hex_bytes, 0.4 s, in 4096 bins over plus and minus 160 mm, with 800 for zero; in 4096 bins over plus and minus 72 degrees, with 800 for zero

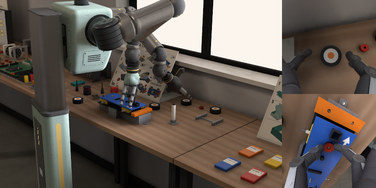R -44 752 2060, -2 100 -4, -30 -4 -95, 20, tips 0 -20 145, 23 100 131, 0 18 147, -23 100 131. L 236 791 2258, 60 70 38, 47 7 -88, 76, tips 0 47 144, 23 -103 129, 0 -46 146, -23 -103 129. Base. Camera 1623, 0 33 94, 100 0 0

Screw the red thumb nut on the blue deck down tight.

7FD7FF7FF7FF7F2933FE080095F73180076C87080062869E80076C86F80080080080080080065C800800800800800800800800800800800800800800800
